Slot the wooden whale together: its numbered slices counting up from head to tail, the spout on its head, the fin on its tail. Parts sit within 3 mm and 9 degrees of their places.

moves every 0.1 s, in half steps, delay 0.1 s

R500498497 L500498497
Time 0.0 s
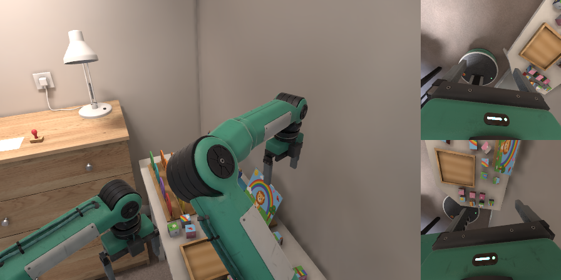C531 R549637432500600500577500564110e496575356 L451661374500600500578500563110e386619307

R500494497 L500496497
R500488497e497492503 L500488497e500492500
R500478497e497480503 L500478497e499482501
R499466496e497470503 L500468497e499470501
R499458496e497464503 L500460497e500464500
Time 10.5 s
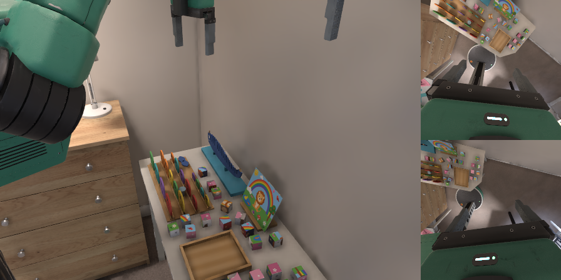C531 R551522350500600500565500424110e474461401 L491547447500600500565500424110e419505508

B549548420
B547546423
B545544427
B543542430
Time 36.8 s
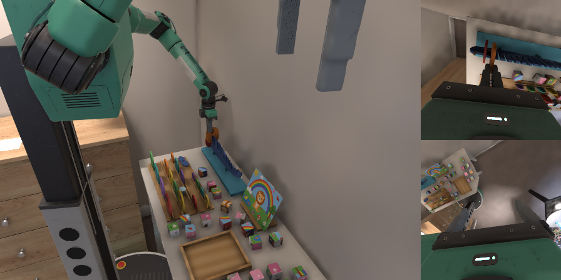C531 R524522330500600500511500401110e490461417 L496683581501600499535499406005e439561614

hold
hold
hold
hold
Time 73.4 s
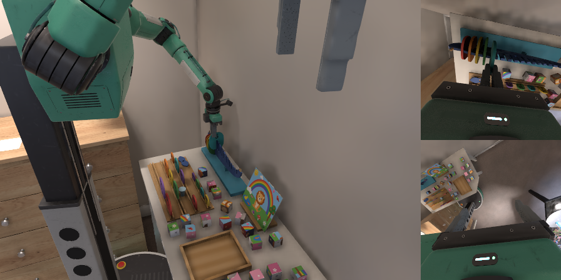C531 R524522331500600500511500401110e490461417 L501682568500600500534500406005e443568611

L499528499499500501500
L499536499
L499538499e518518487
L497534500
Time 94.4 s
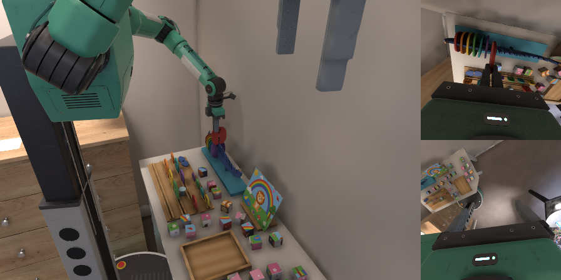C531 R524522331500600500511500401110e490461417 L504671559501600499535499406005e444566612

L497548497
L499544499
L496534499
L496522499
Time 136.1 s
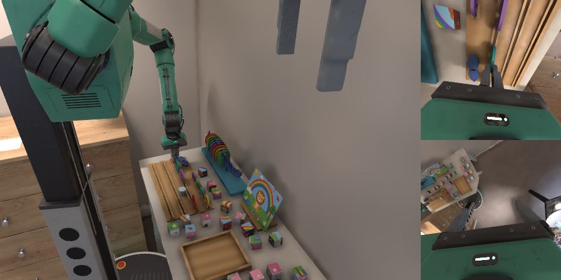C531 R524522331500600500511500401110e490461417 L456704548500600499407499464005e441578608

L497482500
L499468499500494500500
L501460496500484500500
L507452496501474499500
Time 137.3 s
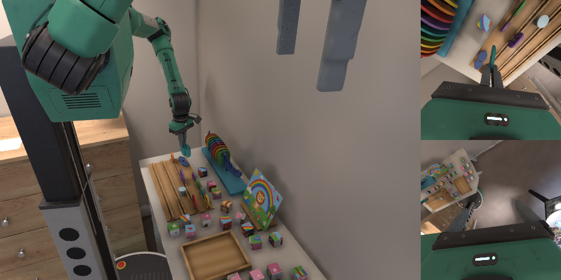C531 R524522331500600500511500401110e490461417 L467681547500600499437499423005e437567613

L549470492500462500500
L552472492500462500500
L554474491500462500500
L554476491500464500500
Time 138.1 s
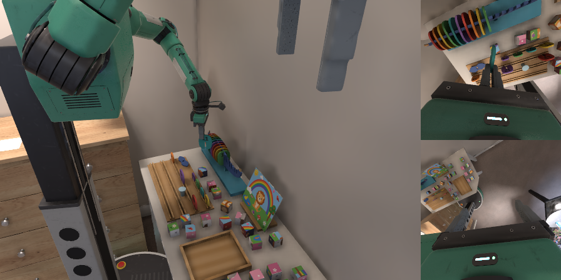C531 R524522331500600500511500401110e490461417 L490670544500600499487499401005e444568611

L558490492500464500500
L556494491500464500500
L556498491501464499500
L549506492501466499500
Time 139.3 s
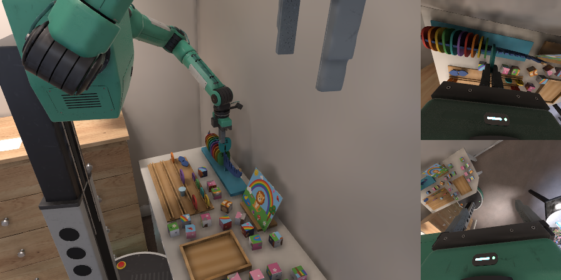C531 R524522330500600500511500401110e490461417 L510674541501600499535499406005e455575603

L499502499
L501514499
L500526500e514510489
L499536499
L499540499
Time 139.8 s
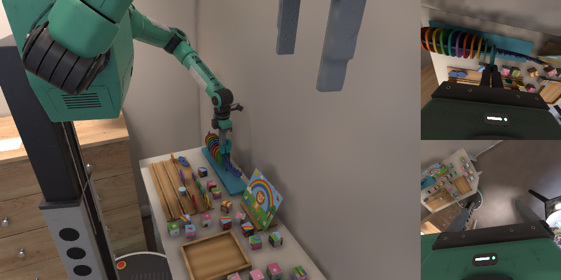C531 R524522330500600500511500401110e490461417 L511678541500600499535499406005e456576603

L499542499
L497534500
L496524499
L497516500
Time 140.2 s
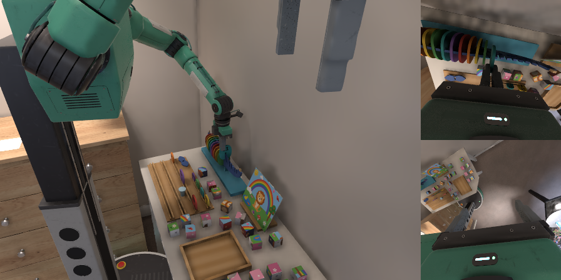C531 R524522330500600500511500401110e490461417 L511685541501600499535499406005e457580600

L499508501
L499506501
L499506499
hold
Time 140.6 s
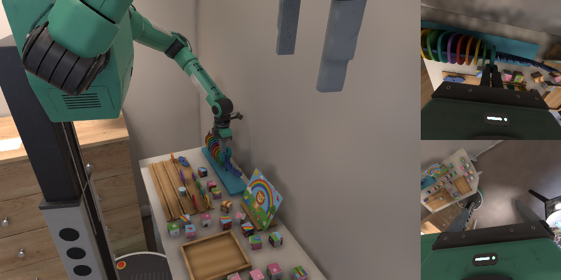C531 R524522330500600500511500401110e490461417 L511687541501600499535499406005e458581600

hold
hold
L496502499
L494498500
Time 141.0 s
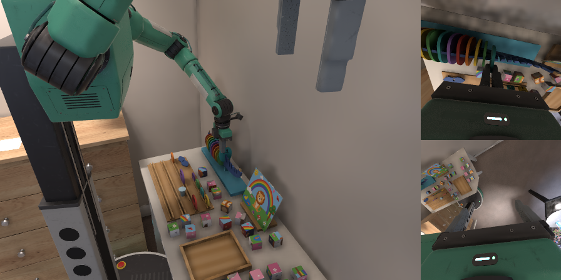C531 R524522330500600500511500401110e490461417 L511688541501600499535499406005e458581599

L496496501
L499496501
L501498499
L500500497
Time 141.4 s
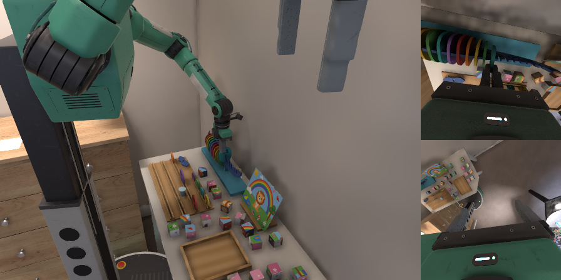C531 R524522330500600500511500401110e490461417 L511688541501600499535498406005e457581600

hold
L499502499
hold
hold
hold
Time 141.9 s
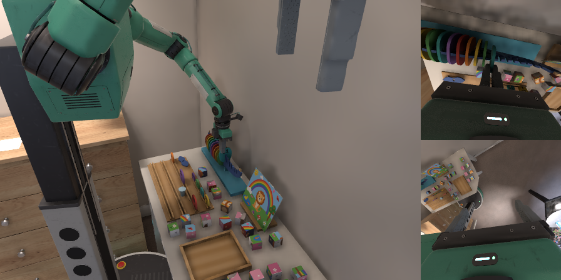C531 R524522330500600500511500401110e490461417 L511688541501600499535499406005e458581599

L497512500
L497524500
L497534500501500501500
L497536500
L497530500
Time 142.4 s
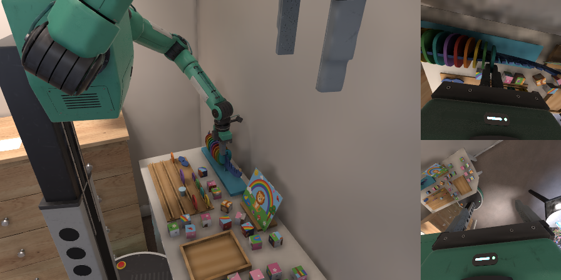C531 R524522330500600500511500401110e490461417 L511692541500600499535499406005e458583598

L497522500
hold
L497506500
hold
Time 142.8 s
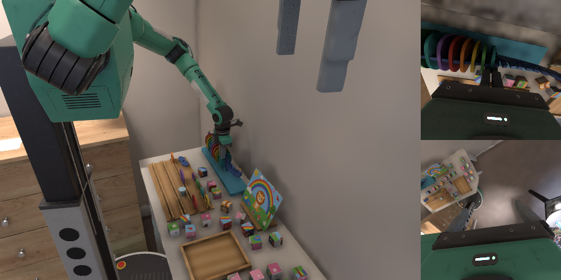C531 R524522330500600500511500401110e490461417 L511696541500600500535499406005e459586596

hold
L497502500
L499500499499500501510
L497500497499500501507
hold
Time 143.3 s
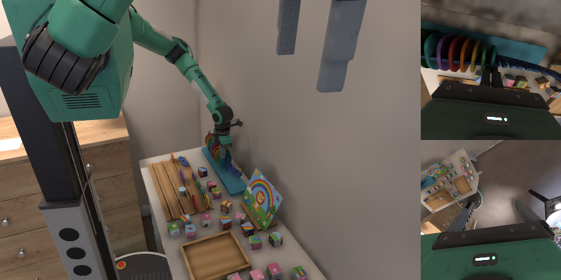C531 R524522330500600500511500401110e490461417 L511696541500600499535499406008e459586596

hold
L497496500
L499486499e506490503
L499472499e504482507
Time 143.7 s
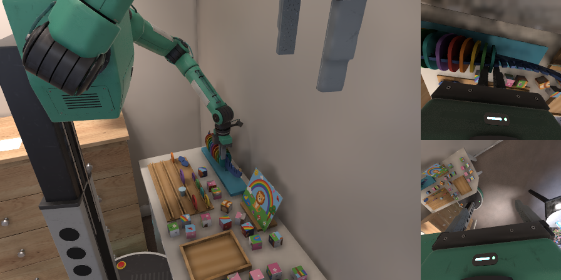C531 R524522330500600500511500401110e490461417 L511696541499600499535499406012e459586596

L497454497501504499500
L494446497500508500500
L482454493500520500500
L466470489500530500500
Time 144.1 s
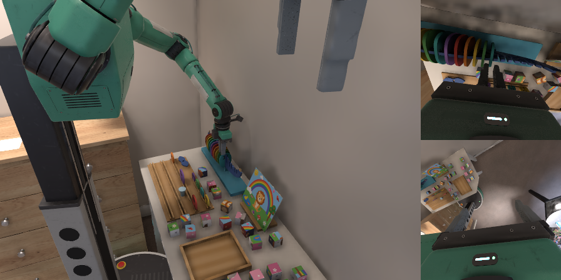C531 R524522330500600500511500401110e490461417 L511688541500600499532499405012e458581599

L457484486500536500500
L455490486500538500503
L453494485500540500500
L452496486500538500503
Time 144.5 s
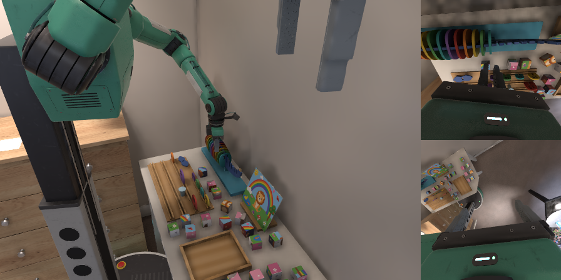C531 R524522330500600500511500401110e490461417 L503684538500600499508499400014e456578602

L452500486500538500500e497492506
L453502485500538500500
L455502486500538500500
L452502486500538500505
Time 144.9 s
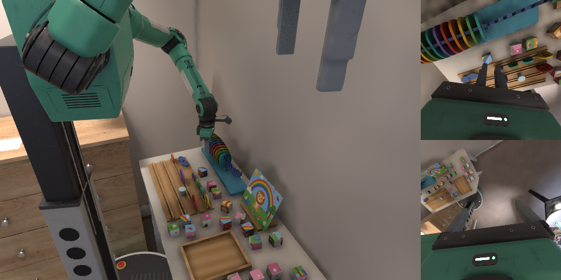C531 R524522330500600500511500401110e490461417 L494684536500600499480499402017e454577603

L453504488500538500500
L452506486500538500500
L453508485500538500500
L453508485500538500504
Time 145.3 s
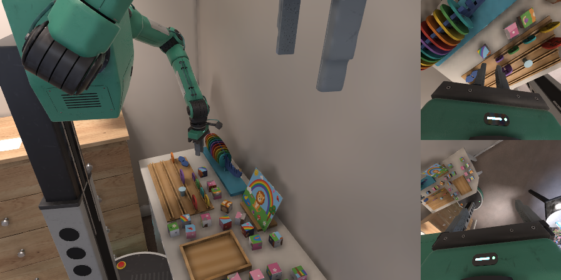C531 R524522330500600500511500401110e490461417 L484685533500600499454499411022e452577604

L455510486500538500500e506502497
L455512486500538500500
L456516488500538500500
L456518488500538500500
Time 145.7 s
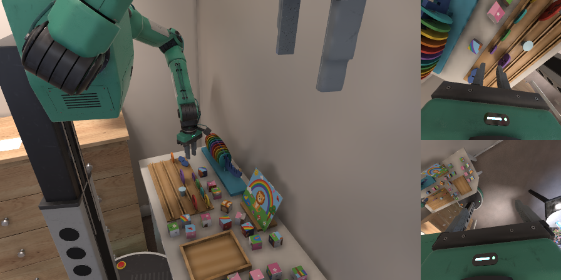C531 R524522330500600500511500401110e490461417 L474687530500600499431500428026e452578603

L459522488500538500500
L463524489500536500500
L470528490500534500500
L480530495500530500500
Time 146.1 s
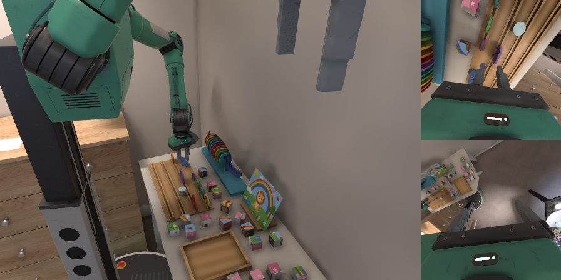C531 R524522330500600500511500401110e490461417 L466692528500600499414500449026e453581602

L489526497500520500500
L494518497500512500500e515506490
hold
L500502500
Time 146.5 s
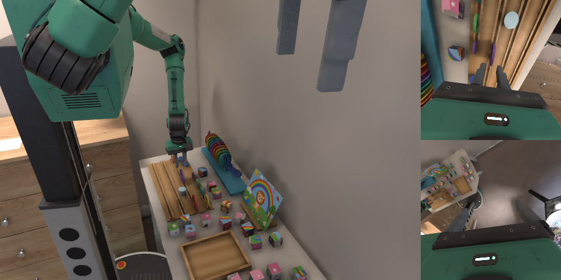C531 R524522330500600500511500401110e490461417 L463697527500600499407500464026e455583599

hold
hold
L497506497
L497516497
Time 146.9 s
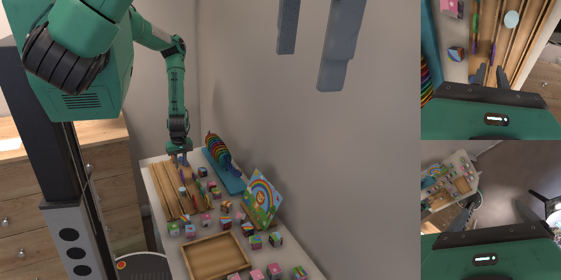C531 R524522330500600500511500401110e490461417 L464698527500600499407500464026e455583599

L497524497
L497528500
L497524500
L497518500
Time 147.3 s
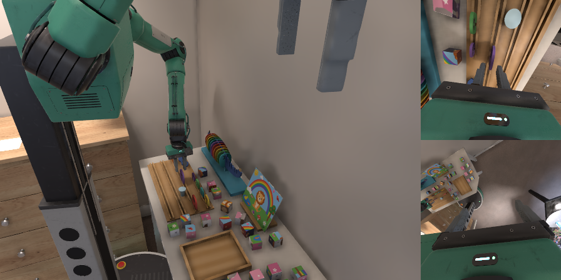C531 R524522330500600500511500401110e490461417 L463703527500600499407500464026e456586597

L499508499
hold
hold
L499498499500500500474
hold
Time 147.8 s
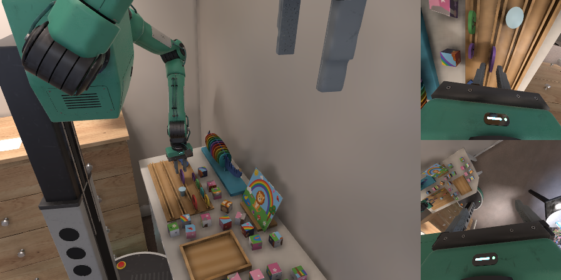C531 R524522330500600500511500401110e490461417 L463705527500600499407500464026e456588596

hold
hold
L499492499
L499480499
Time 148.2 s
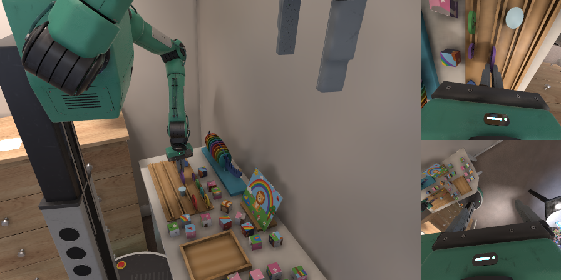C531 R524522330500600500511500401110e490461417 L463705527500600499407500464005e456588596

L500470500500494500500
L500462500500484500500
L504456501500472500500
L510450501500466500500
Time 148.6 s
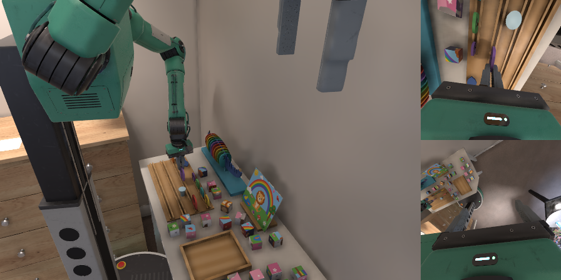C531 R524522330500600500511500401110e490461417 L464699527500600499410499457005e453584600

L517448503500464500500e492474517
L524450504500462500500
L528454505500462500500
L534458505501462499500
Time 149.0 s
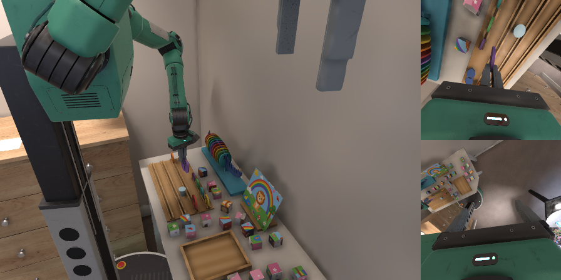C531 R524522330500600500511500401110e490461417 L467689528500600499422499437005e451580603

L537460505501462499500
L540462505500462500500
L541466507500464500500
L544470509500464500500
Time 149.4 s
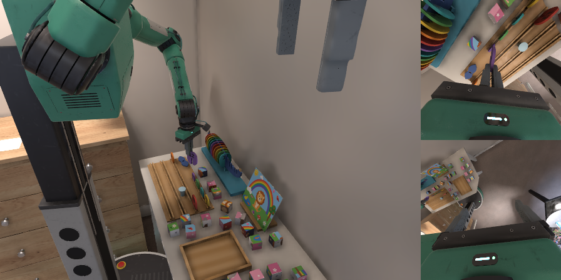C531 R524522330500600500511500401110e490461417 L475681529500600499443500418005e450577605

L547472509500462500500
L548474508500462500500e514488500
L548476508500462500500
L548480508500464500500
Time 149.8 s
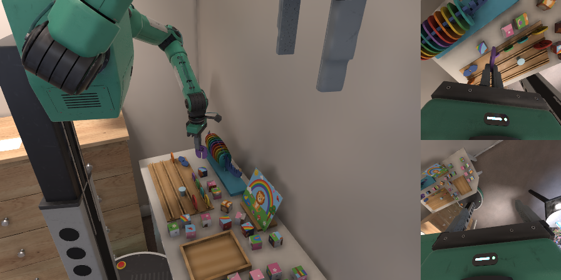C531 R524522330500600500511500401110e490461417 L485675531500600499467499406005e451574606

L550482509500464500500
L551484508501462499500
L551486508501462499500
L552490509501464499500
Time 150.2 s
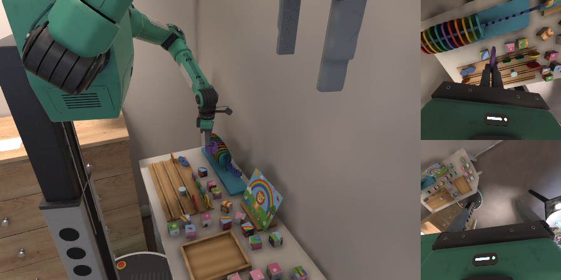C531 R524522330500600500511500401110e490461417 L496672533500600499494499400005e453574605

L552494509499464499500
L552500509499462499500e521504487
L544508509500466500500
L531514505501472499500
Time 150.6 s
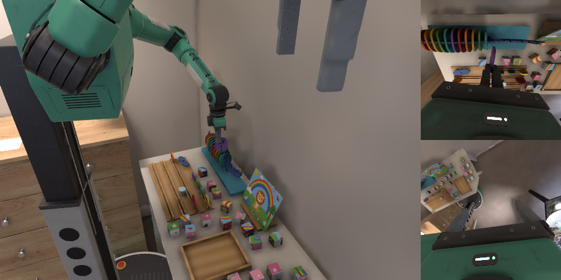C531 R524522330500600500511500401110e490461417 L509671536500600499524499403005e458575602

L517520503501482499500
L506524500
L499520499500498500500
L496510499
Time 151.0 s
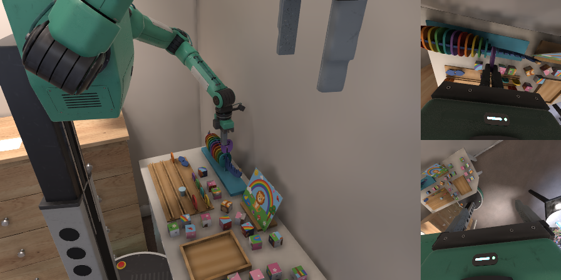C531 R524522330500600500511500401110e490461417 L512675537501600500535499406005e459577601

hold
hold
L500508500
L500520500
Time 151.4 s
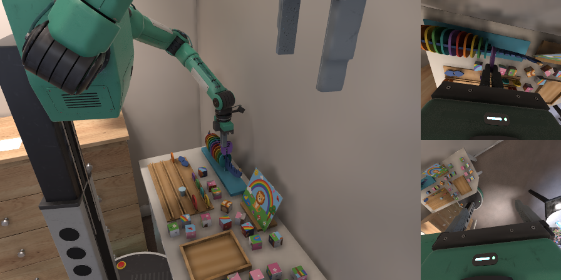C531 R524522330500600500511500401110e490461417 L512677536501600500535499406005e459578600

L497532500
L497538500
L499538499
L497536497
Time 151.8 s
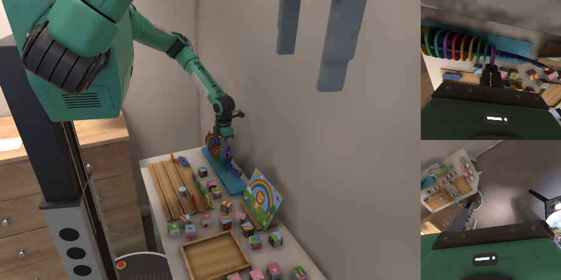C531 R524522330500600500511500401110e490461417 L512684537501600500535499406005e459581599

L497526500
L497518500
L499510501
L499506501
